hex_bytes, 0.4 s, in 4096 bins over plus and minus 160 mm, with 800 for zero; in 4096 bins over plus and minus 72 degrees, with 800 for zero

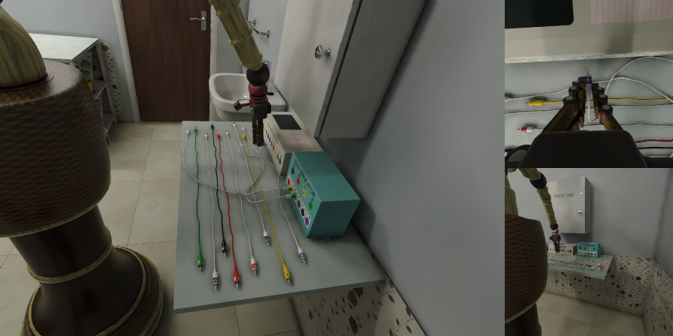R 89 543 919, 14 99 3, 18 0 -98, 11. Base. Camera 604, 7 60 80, 99 -11 0

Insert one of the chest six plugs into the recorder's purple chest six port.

83F83D7BC800800800FF8800800800
